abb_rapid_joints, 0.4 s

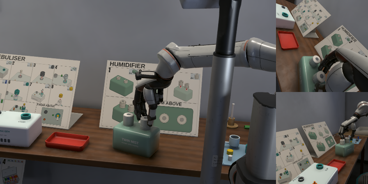R joints -48 -20 123 -35 52 22, 392 313 138, 0 -1 -100, 92 39 0, 43, tips 20 34 175, 34 98 177, 8 98 176, -14 60 82, -31 58 74. Torso joints 281. Camera -992 379 688, 95 -2 -31, -1 -100 5
MoveAbsJ [-48.0,-19.8,123.3,-35.2,51.6,22.5], vmax, fine, tool0;
g_MoveTo 42.6;
Set_thumb [20.1,34.0,175.4];
Set_index [33.5,97.7,177.2];
Set_middle [8.2,98.0,176.4];
Set_ring [-13.9,60.3,81.9];
Set_little [-31.5,58.3,73.9];
Set_torso [281.1];

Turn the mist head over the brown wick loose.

MoveAbsJ [-55.4,-15.4,118.7,-54.0,68.7,49.5], vmax, fine, tool0;
g_MoveTo 44.8;
Set_thumb [21.1,32.3,176.0];
Set_index [33.5,99.1,178.2];
Set_middle [9.2,99.0,177.4];
Set_ring [-13.9,56.1,90.8];
Set_little [-29.8,54.4,82.1];
